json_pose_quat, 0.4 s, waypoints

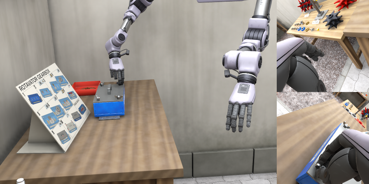R 274 -480 918, -1 0 -100, 72 69 -1, 4, tips 15 36 124, 21 52 124, 5 57 125, -11 40 59, -27 37 54. L 595 243 929, 0 0 -100, -100 0 0, 96, tips 15 12 123, 26 -105 124, 5 -106 125, -16 -106 122, -40 -102 103. Base. Camera 1641 519 1369, -80 -52 -29, -53 85 -5
{"right": {"position": [0.274, -0.480, 0.918], "rotation": [0.002, -0.393, -0.919, 0.003], "gripper": 0.004, "thumb": [0.015, 0.036, 0.124], "index": [0.021, 0.052, 0.124], "middle": [0.005, 0.057, 0.125], "ring": [-0.011, 0.040, 0.059], "little": [-0.027, 0.037, 0.054]}, "left": {"position": [0.595, 0.243, 0.929], "rotation": [0.000, -0.707, 0.707, 0.000], "gripper": 0.096, "thumb": [0.015, 0.012, 0.123], "index": [0.026, -0.105, 0.124], "middle": [0.005, -0.106, 0.125], "ring": [-0.016, -0.106, 0.122], "little": [-0.040, -0.102, 0.103]}, "base": [0.000, 0.000, 0.000]}

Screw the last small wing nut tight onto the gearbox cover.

{"right": {"position": [0.277, -0.481, 0.918], "rotation": [-0.001, -0.578, -0.816, 0.002], "gripper": 0.000, "thumb": [0.023, 0.081, 0.094], "index": [0.019, 0.030, 0.112], "middle": [0.005, 0.031, 0.109], "ring": [-0.011, 0.041, 0.057], "little": [-0.027, 0.038, 0.053]}, "left": {"position": [0.596, 0.243, 0.929]}}
